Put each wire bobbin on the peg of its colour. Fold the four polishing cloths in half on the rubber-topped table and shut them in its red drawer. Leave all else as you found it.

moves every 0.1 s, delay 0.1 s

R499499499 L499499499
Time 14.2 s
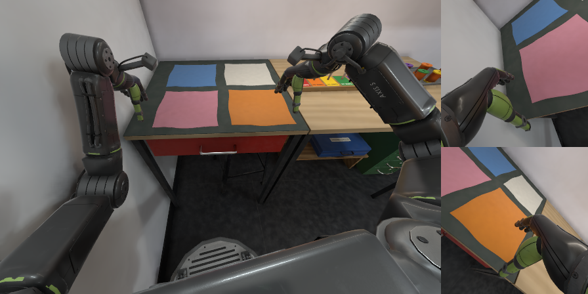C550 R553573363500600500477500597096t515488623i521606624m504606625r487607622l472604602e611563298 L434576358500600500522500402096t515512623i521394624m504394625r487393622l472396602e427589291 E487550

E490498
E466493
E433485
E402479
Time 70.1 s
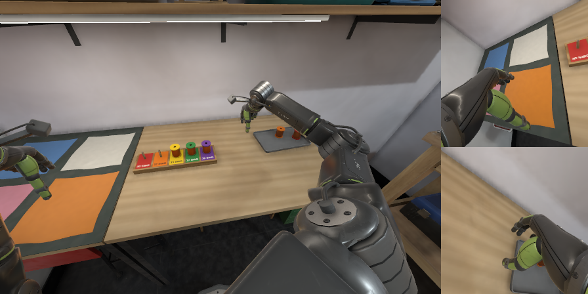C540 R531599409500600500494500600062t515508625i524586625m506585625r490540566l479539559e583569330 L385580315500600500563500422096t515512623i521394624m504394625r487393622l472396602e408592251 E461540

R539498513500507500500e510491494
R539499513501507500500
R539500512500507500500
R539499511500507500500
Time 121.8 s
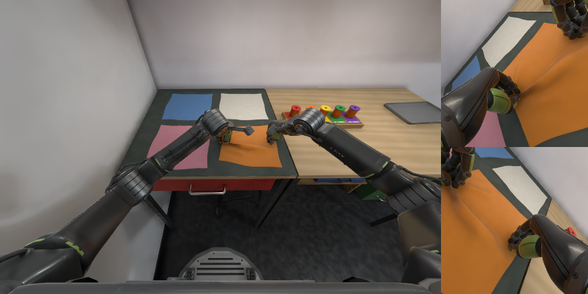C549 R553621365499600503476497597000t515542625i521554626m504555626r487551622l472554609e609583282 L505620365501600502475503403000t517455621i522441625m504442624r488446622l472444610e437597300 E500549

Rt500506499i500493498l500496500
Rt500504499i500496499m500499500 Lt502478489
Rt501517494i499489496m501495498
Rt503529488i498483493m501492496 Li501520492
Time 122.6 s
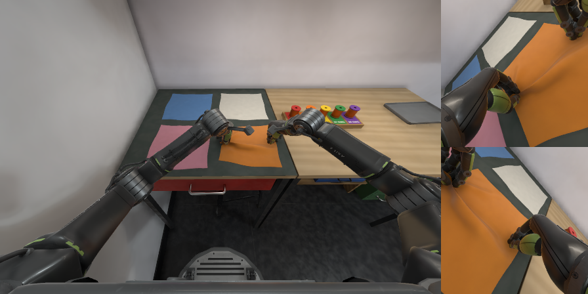C549 R553621365499600502476497597000t515548624i522552626m505549625r487547622l472549609e609583282 L505620365501600503475503403000t517454621i521440626m504443624r488447622l472445610e437597300 E500549

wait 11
Rt505532483i497481492
R499499499t503522489i497484493m500495496r500502500l500502500
R499498499t501506497i498493497m500500499r500505500l500504500
R500497500t501488500i500502498m499509500r500514500l501511500
R500496500t501493500i503500499m499504500r500506500l500505500
Rt501485500i501511499m499512500r500513500l500512500
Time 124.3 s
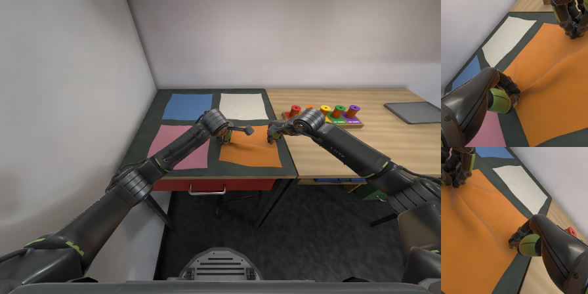C549 R553621365499600502475498597000t514545624i520554626m505551625r487553622l472554609e609583282 L505620365501600503475503403000t517454621i521440626m504443624r488448622l472445610e437597300 E500549

R499497499t501488500m500510500r500508500l499509500
Rl500507500
Rt500496500l501504500
hold
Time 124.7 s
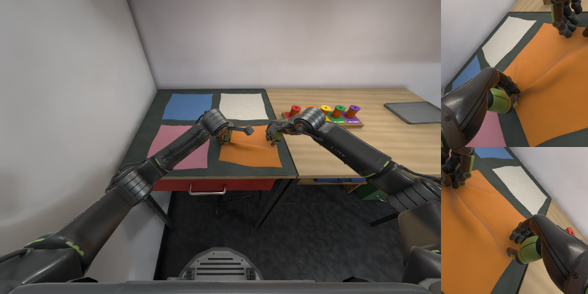C549 R553620365499600502476497597016t515531624i521563625m504562625r487564622l472565609e609582282 L505620365501600503475503403000t517454621i521440626m504443624r488448622l472445610e437597300 E500549

Rt500497500i500503500m500503500r500502500l500504500
Rl500503500
Ri500502500
hold
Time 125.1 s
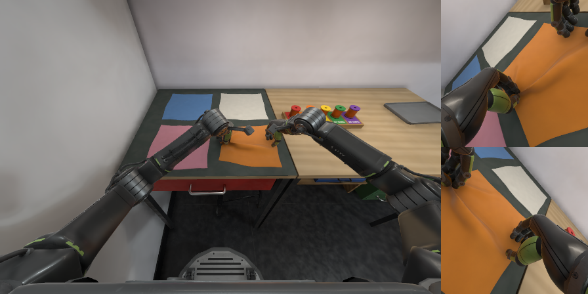C549 R553620365499600502476497597025t515527624i521567625m504567625r487567622l472569609e609582282 L505620365501600503475503403000t517454621i521440626m504443624r488448622l472445610e437597300 E500549

Rt500497500i500502500m500503500r500503500l500503500
R499498499
Rt500495500i500505500m500505500r500505500l500505500
hold
hold
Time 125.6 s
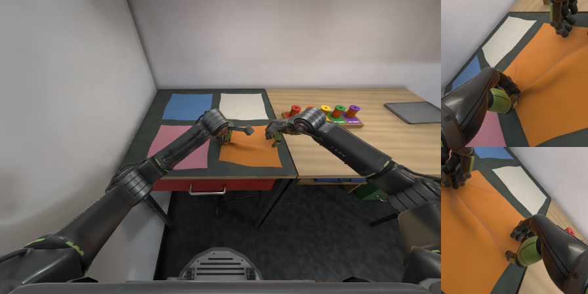C549 R553620365499600502476497597031t515524624i521570625m504570625r487570622l472572609e609582282 L505620365501600503475503403000t517454621i521440626m504443624r488448622l472445610e437597300 E500549

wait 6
R499500499
R499502499
R499503499
R499503499
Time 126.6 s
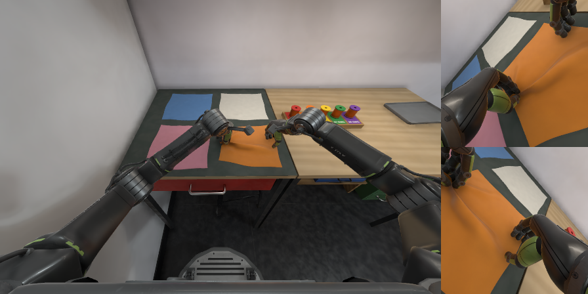C549 R553621365499600502476497597036t515521624i521572625m504573625r487572622l472575609e609583282 L505620365501600503475503403000t517454621i521440626m504443624r488448622l472445610e437597300 E500549

R499502499
R499504499
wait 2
Rt500500501
hold
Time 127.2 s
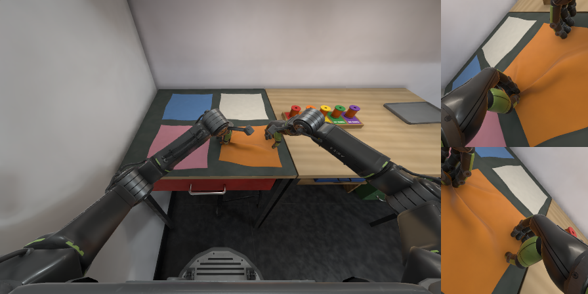C549 R553621365499600502476497597036t515521624i521572625m504573625r487572622l472575609e609583282 L505620365501600503475503403000t517454621i521440626m504443624r488448622l472445610e437597300 E500549

hold
hold
Rt501500500
R500504499
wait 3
Rt500501500r500496500l500496500
Rt501509499i500496500m500498500l500495500
Rt500501500i500501500m500501500r500498500l500498500
Rt501512497i500495499m500497499r500498500l500498500
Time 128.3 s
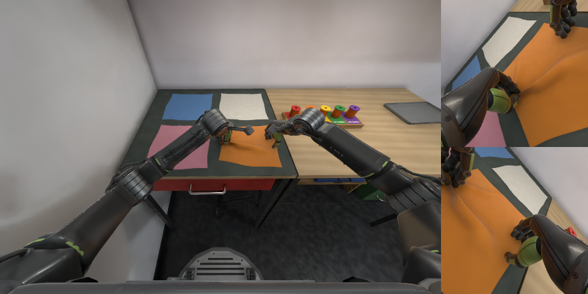C549 R553621365499600502476498597036t515521624i521572625m504572625r487570622l472572609e609583283 L505620365501600503475503403000t517454621i521440626m504443624r488448622l472445610e437597300 E500549

Rt500499500i500498500m500496500r500500499l500500499
Rt501511498i500495499m500497500r500497500l500498500
R499503500t502522494i500491498m500496499l500498500
Rt500502500i500501500m500501500
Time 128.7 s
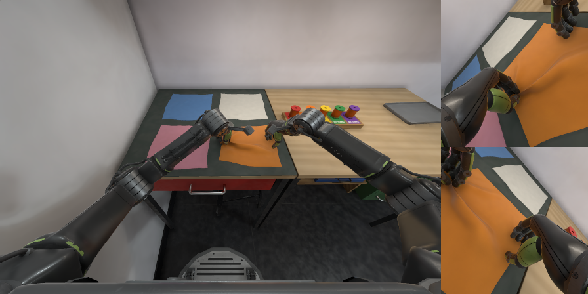C549 R553621365499600502476498597032t515522624i521568625m504569625r487568622l472570609e609583283 L505620365501600503475503403000t517454621i521440626m504443624r488448622l472445610e437597301 E500549

Rt501511498i500496500m500497500r500497500l500497500
Rt500509498i500495499m500495500r500496500l500496500 Lm500507497
Rt500508498i500494499m500496500
Rt500504500m500496500r500497500l500496500
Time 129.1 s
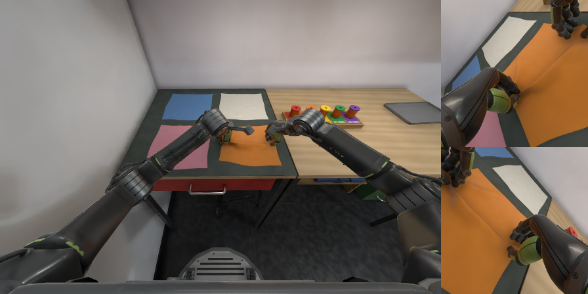C549 R553622365499600502476497597017t516534622i521564624m504567624r487565622l472567609e609583282 L505620365501600502475503403000t517454621i521440626m504443624r488448622l472445610e437597300 E500549

Rt500496502i500501501r500497500l500497500
Rt499494502 Lt502477488
Rt499494502i500503501m500498500r501500500l500501500
Rt499494502i500504501m500501500r500500499l501500500
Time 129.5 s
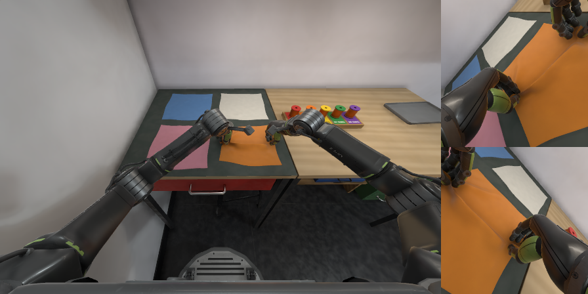C549 R553622365499600503475497597010t516538622i521560624m504565625r487561622l472563609e609583282 L505620365501600502475503403000t517454621i521440626m504443624r488448622l472445610e437597300 E500549

Rt499492503m500499501r500504500l500504500
Rt499493502r500501500l501500500 Ll501501500
Rt500505499i500496499m500497499r500499500l500499500
Rt502518494i499489497m500494498r500497500l500497500
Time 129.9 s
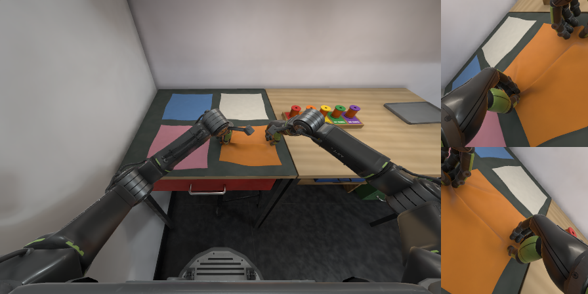C549 R553621365499600503476497597014t516535623i521564625m504565625r487562622l472565609e609583282 L505620365501600503475503403000t517454621i521440626m504443624r488448622l472445610e437597300 E500549

Rt502523491i499487496m500493497
Rt502518493r500498500l500498500
Rt501506498i500495499m500496499r500498500l500498500
Rt501502499i500496499r500498500l500498500
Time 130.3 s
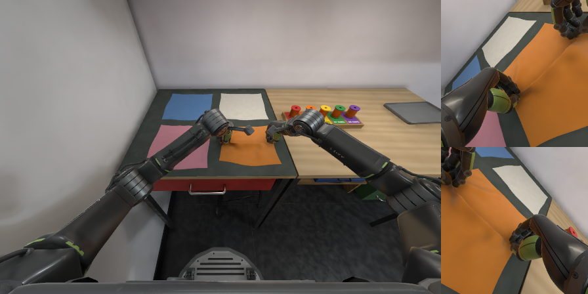C549 R553622365499600503475497597000t516549619i520557623m504561624r487560622l472562609e609583282 L505620365501600503475503403000t517454621i521440626m504443624r488448622l473446610e437597300 E500549

Rt501503499i500495499r500498500l500498500
Rt501508497i500492498m501495499r500498500l500498500
Rt502512494i500490496m501494498
Rt502515492i499488495m501493498r500498500l500498500
Rt503516491i499487494m500492497
Ri499487495
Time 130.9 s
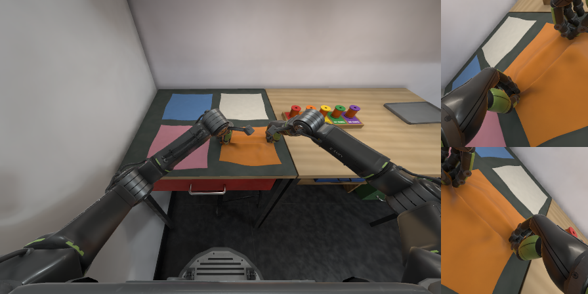C549 R553622365499600503475497597000t516550618i521556624m504560624r487556622l472558609e609583282 L505620365501600503475503403000t517454621i521440626m504443624r488448622l473446610e437597300 E500549

Rt503515492
Rr500499500l500499500
Rt503515492i499486494m501492497
Rr500499500
hold
Ri498486494r500499500l500499500
Rt503515492
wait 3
R500501498 L499501499
R500499498 L499499499
R500496498m500491497 L499496499
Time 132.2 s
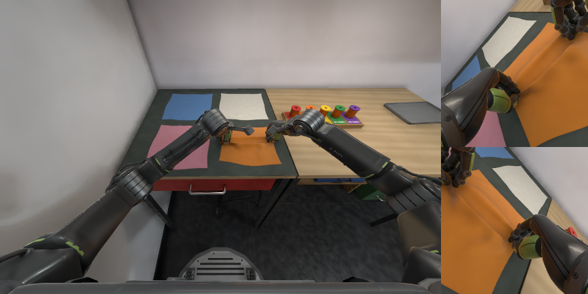C549 R553622365499600503475497597000t515553618i522555624m504559624r487554622l472556609e609583282 L505620365501600502475503403000t517454621i521440626m504443624r488448622l473446610e437597300 E500549

R499493498 L499493499i498521492
R499490499i498486494 L499489499
R499488499t504515492r500499500l501499500 L500487499
R499487499 L500487499t503477488m500505498r500501500
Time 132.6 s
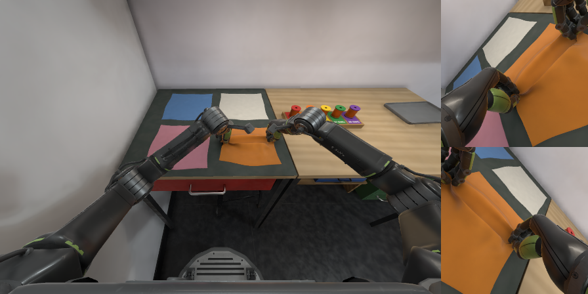C549 R553619365499600502476497597000t514553618i522555624m504556624r487554622l472556609e609582282 L505618364500600502475502403000t516454621i518440626m504446623r488448622l473446610e437596300 E500549

R499486500t504515492m501494497 L499486500i502522491
R499483500t501490506i498499501m500497501r500495500l500495500 L499483500
R499480500r500498500l500498500 L499480500m501505498l500501500
R499478500i498497501 L499478501
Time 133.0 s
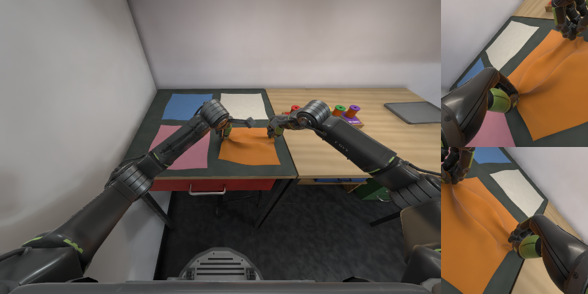C549 R553613365499600502476497597000t514553619i523555625m504556624r487552622l473554609e609580283 L505612364500600502475502403000t516454621i516440626m503446623r488448622l473446610e438594302 E500549

R499477500i499494500m500496500 L499477501
R499479500t501496501i500496498m500498499 L499479500
R499487500t501499501i500496498m500498499 L499487500e500491505
Rt501501500i500496498m500498499
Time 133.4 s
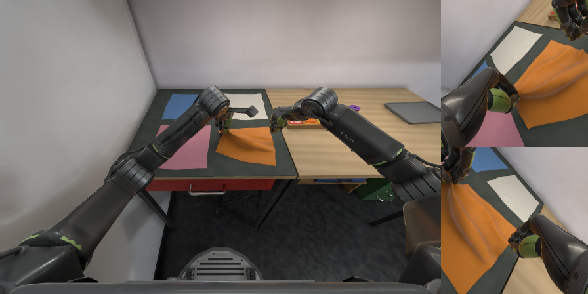C549 R553604365499600503476497597000t514546623i521554627m504552626r487551622l473553609e609576285 L505603365500600502475502403000t516454621i516441626m504446623r488449622l473447610e439589305 E500549

hold
Rt501499500i499496499
L499499499
Ri500497499
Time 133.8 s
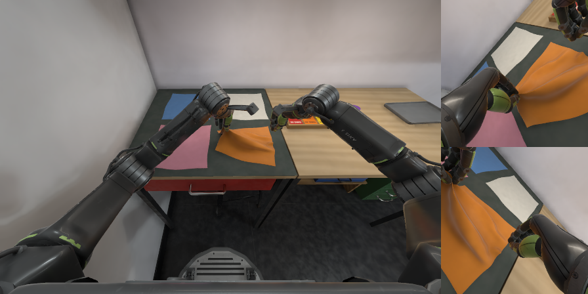C549 R553604365499600502476497597000t514547623i522555626m503552626r487551622l473553609e609576286 L505602365501600502475502403000t516454621i516440626m504446623r488449622l473447610e439588306 E500549

hold
Ri500497499
hold
R499499499
R498500499t501499500i500498499
R497503498t500495501i500500499m501501499r500503500l500503500
R496505498501500500500t500487501i500507500m500508500r500508500l500506500
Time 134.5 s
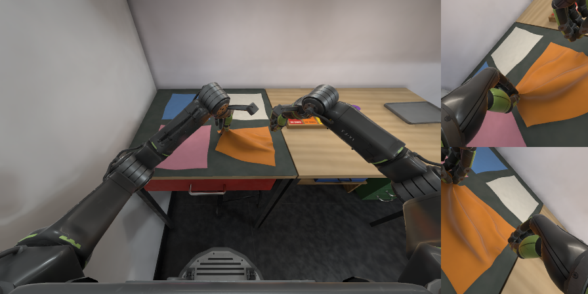C549 R553604365499600502476497597000t514547622i522555626m504552626r487551622l473553609e609576286 L505602365500600502475502403000t516454621i516440626m504446623r488449622l473447610e439588306 E500549

R496505498t500484502i500509501m500511501r500507499l500507500
R496505498t500486501i500508500m500509500r500510500l500510500
R495506499501500500500t500491501i500506500m500507500r500509500
R495506499t500492500i499506499m500507499r500510501l500508500
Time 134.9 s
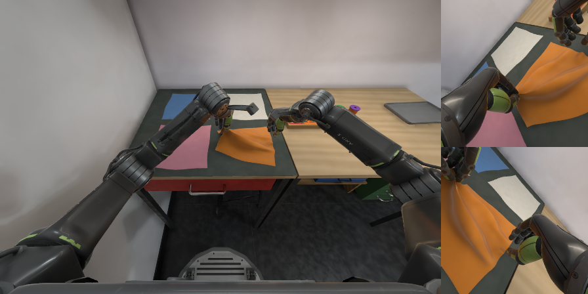C549 R551607365499600503476496597016t514531624i522563626m504562626r487561621l473562609e609577285 L505602365500600502475502403000t516454621i516440626m504446623r488449622l473447610e439588306 E500549

R496506498l500507500
R496506498t501493501i499506500m500507500r500507500l500509500
R496506498501500500500t501496500
R496506498t501495500i500505500m500505500r500505500l500506500
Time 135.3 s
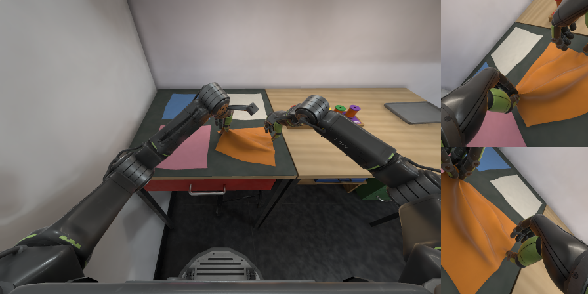C549 R550610365499600504476496597031t514523624i521570626m504570625r487570622l473572609e608579285 L505602365500600502475502403000t516454621i516440626m504446623r488449622l473447610e439588306 E500549

R497506499
R497506499t500496500i500504500m500504500r500504500l500504500
R498506499
R499505499t500496500i500504500m500504500r500504500l500504500
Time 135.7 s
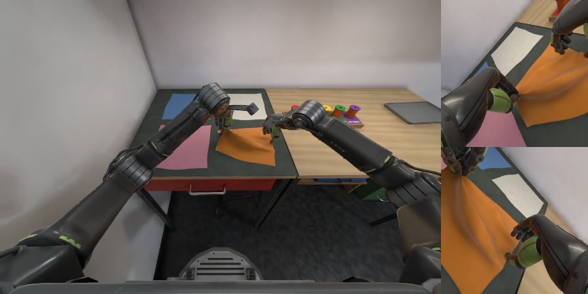C549 R549613364499600505476495597039t515520624i521574625m504574625r487574622l472576609e608580284 L505602365500600502475502403000t516454621i516440626m504446623r488449622l473447610e439588306 E500549

R499505499m500502500
R499506499t500496500i500504500m500503500r500504500l500503500
R499506499i500502500l500502500
R499505499
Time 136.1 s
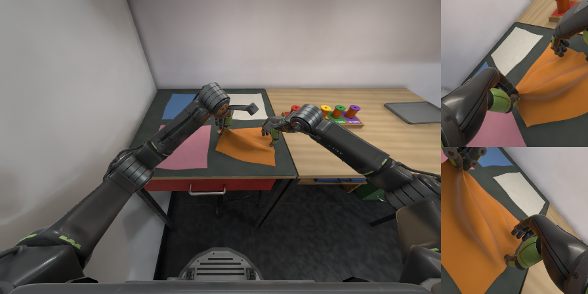C549 R549617364499600505476495597048t515515624i521578626m504578625r487579622l472581609e608581284 L505602365500600502475502403000t516454621i516440626m504446623r488449622l473447610e439588306 E500549

R498504499
R498504499
R499503499
R500503499
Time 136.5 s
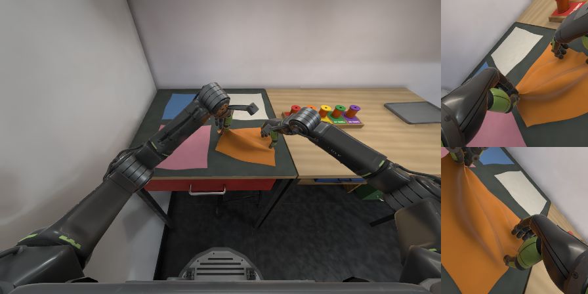C549 R548619364499600505476495597050t515514624i521579626m504579625r487580622l472581609e607582283 L505602365500600502475502403000t516454621i516440626m504446623r488449622l473447610e439588306 E500549

R500503499
R499503499
R499503499
R499503499
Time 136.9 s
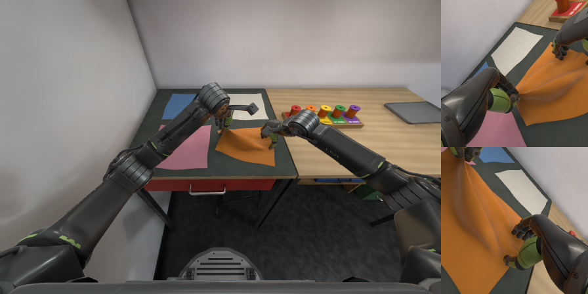C549 R548621364499600505476495597050t515514624i521579626m504579625r487580622l472581609e607583283 L505602365500600502475502403000t516454621i516440626m504446623r488449622l473447610e439588306 E500549

hold
hold
hold
R499503499499500499500t501500501
R499503499498500499500
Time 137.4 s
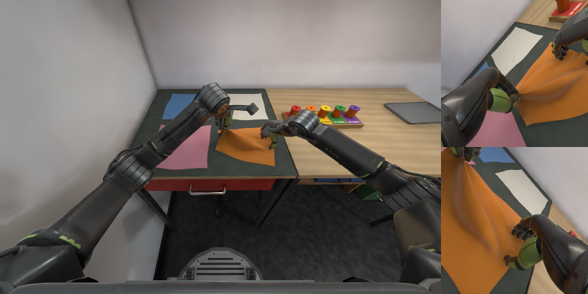C549 R548621365499600505476495597050t515514624i521579626m504579625r487580622l472581609e607583283 L505602366500600502475502403000t516454621i516440626m504446623r488449622l473447610e439588306 E500549

R499502499498500499500
hold
Rt501500500
hold
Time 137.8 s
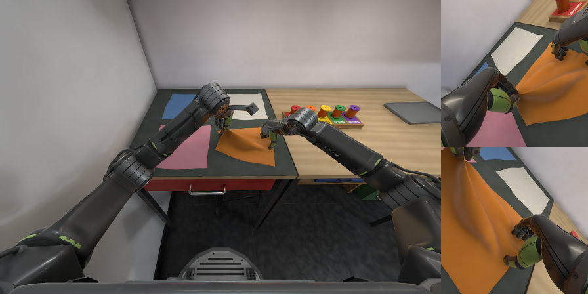C549 R548621365500600502476498597050t515514625i521579626m504579625r487580622l472581609e606583285 L505602366500600502475502403000t516454621i516440626m504446623r488449622l473447610e439588306 E500549

Rt501501500i500499500r500495500l500496500
Rt501507499i500496499m500498499r500493500l500494500
Rt501512498i500494499m500497499
Rt501516498i500493499m500496499l500497500
Rt501514498i500495500m500496500r500498500l500498500
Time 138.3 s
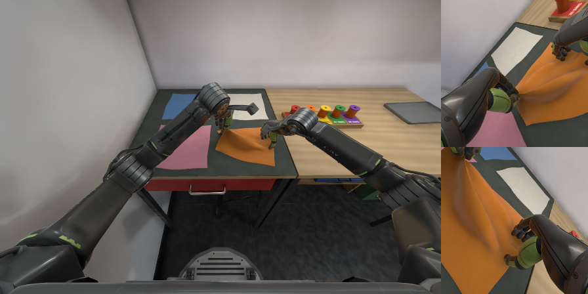C549 R548621365500600502475498597043t515518624i521574625m504577624r487574622l472576609e606583285 L505602366500600502475502403000t516454621i516440626m504446623r488449622l473447610e439588306 E500549

Rt501512498i500495500m500496500r500497500l500497500
Rt501507499m500496500r500496500l500496500
Rt501506500i500497500m500496500r500495500l500495500
Rt500502500
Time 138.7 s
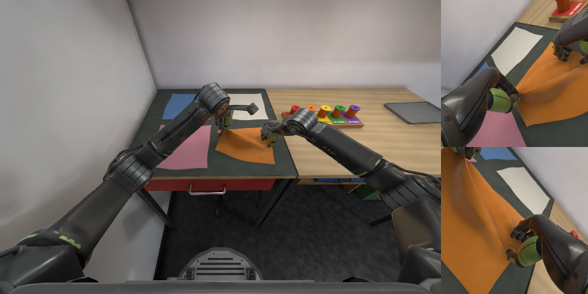C549 R548621365500600502475498597028t515527623i521569625m504572624r487570622l472572609e606583285 L505602366500600502475502403000t516454621i516440626m504446623r488449622l473447610e439588306 E500549

Rt501505499i500497499m500497500r500497500l500496500
Rt500494501i500503501m500501501r500504500l500504500
Rt500499501i500501501r500498500l500498500
Rt500504500i500499500m501500500
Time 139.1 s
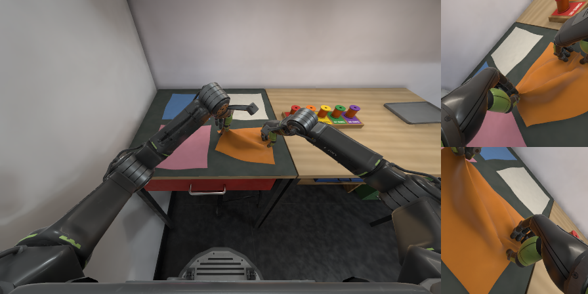C549 R548621365500600502475498597027t515527623i521568625m504570625r487569622l472571609e606583285 L505602366500600502475502403000t516454621i516440626m504446623r488449622l473447610e439588306 E500549

Rt501509499i500494499m500498500
Rm500497499r500497500l501498500
Rt501509498l501498500
Rt501509498i500497500m500497500r500498500l500497500
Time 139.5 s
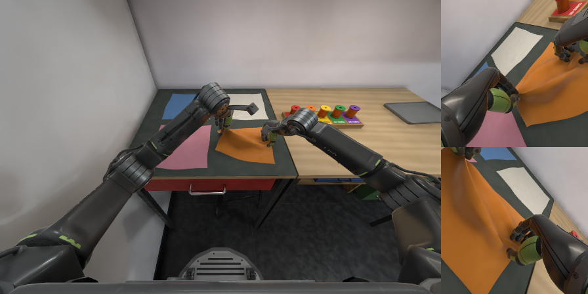C549 R548621365500600502475498597020t515531623i521564624m504568625r487565622l472567609e606583285 L505602366500600502475502403000t516454621i516440626m504446623r488449622l473447610e439588306 E500549

Rt501508498i500497500m500497500r500498500
Rt501508498i500496499m500497500r500498500
Rt500505499i500496499m500497500r500497500l500498500
Rm500497499l500498500
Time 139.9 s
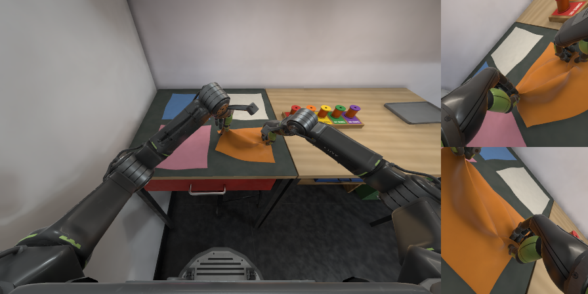C549 R548621365500600502475498597008t517540621i521560624m504566624r487562622l472565609e606583284 L505602365501600502475502403000t516454621i516440626m504446623r488449622l473447610e439588306 E500549

Rt500502500i500498500r500498500l500498500
Rt500502500i500498500m500496500r500498500l500498500
Rt500501500
Rt500499500i500499500r500498500l501498500
R500500499t499497501r500498500l501498500
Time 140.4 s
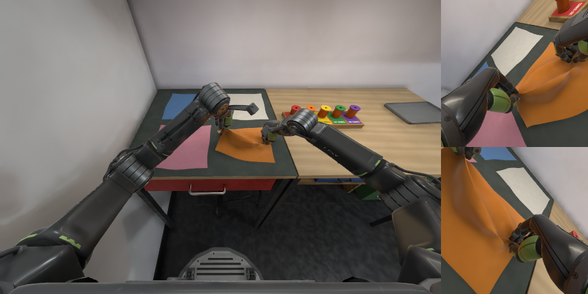C549 R548621365500600502475498597004t516541621i521558624m504563625r487559622l472561609e607583284 L505602365501600502475502403000t516454621i516440626m504446623r488449622l473447610e439588306 E500549

Rt499496502i500501501m500499500
Rt499495502i500502501
Rl500499500
Rr500499500
Rt500499501i500499500m500498500l500499500
Rt500503499i500497499
Rt501507498i500495499m500496499
Rt500506498r500499500l500499500
Rt500506498
Rt500507498i500496499m500497500l500499500
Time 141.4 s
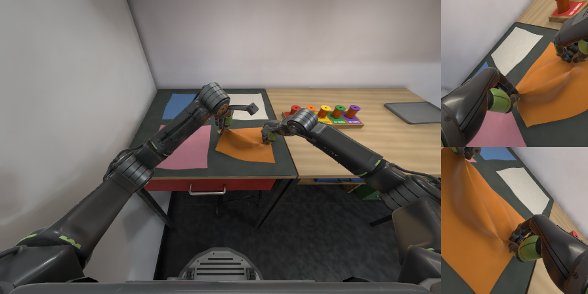C549 R548621365500600502475498597002t516541622i521556624m504561624r487556622l473558609e607583284 L505602365500600502475502403000t516454621i516440626m504446623r488449622l473447610e439588306 E500549

Rr500499500l500499500
Rm500496499
Rt500507497i499495498r500498500l500499500
Rm500496499l500499500
Rt500508497
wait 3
R500499498
R500496498
R500494499
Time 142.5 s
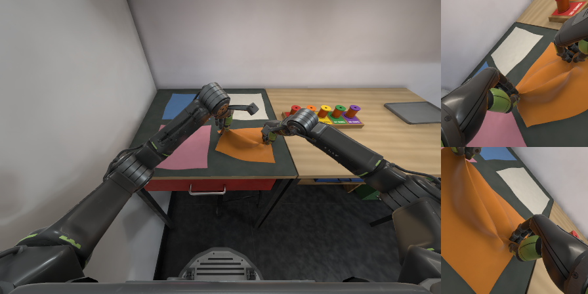C549 R548621364500600502475498597001t516542622i521557624m504559625r487554622l472556609e607583284 L505602365500600502475502403000t516454621i516440626m504446623r488449622l473447610e439588306 E500549

R499491500i500494498
R499490499l500499500
R499490499
R499489500m501497499
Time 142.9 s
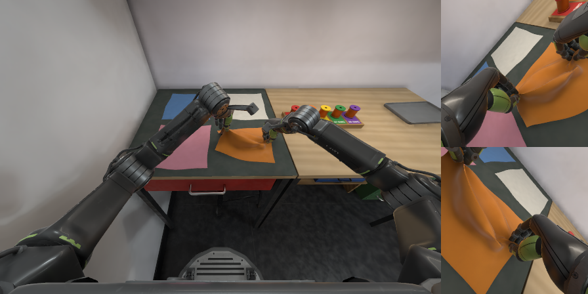C549 R549618364500600502476498597001t516542622i521557625m504559625r487554622l472556609e607582285 L505602365500600502475502403000t516454621i516440626m504446623r488449622l473447610e439588306 E500549

R500488500
R500488500
R501488500
R501488500
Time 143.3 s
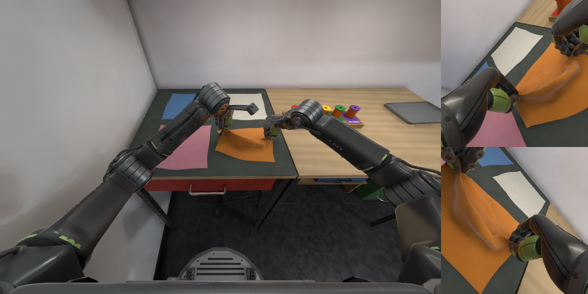C549 R549614365500600502476498597000t516542622i521557625m504558625r487554622l472555609e607580285 L505602365500600502475502403000t516454621i516440626m504446623r488449622l473447610e439588306 E500549

R501488500
R501490500
R501492499
R500495499
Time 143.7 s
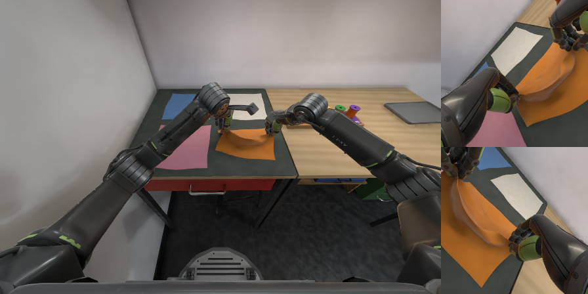C549 R550610365500600502476498597000t516542622i521557625m504558625r487554622l472555609e607578286 L505602365500600502475502403000t516454621i516440626m504446623r488449622l473447610e439588306 E500549

hold
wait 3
R499498499 L499498499
R499496499
R500493499
